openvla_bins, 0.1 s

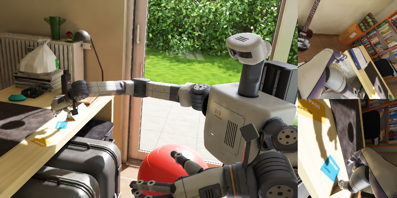R -435 81 1377, -12 56 82, -99 -1 -14, 29, tips 15 16 125, 15 77 125, 6 44 74, -10 40 66, -21 39 60. L 17 147 568, -67 -13 73, 70 -43 57, 96, tips 15 12 123, 21 -106 124, 4 -106 125, -13 -107 122, -28 -104 102. Base. Camera 643, 7 -93 -35

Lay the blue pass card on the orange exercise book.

128 132 129 128 128 128 78 128 128 128 128 128 128 128 128 128 128 128 128 128 128 128 128 128 128 128 128 128 255 128 128 128 128 128 128 128 128 128 128 128 128 128 128 128 128 128 128
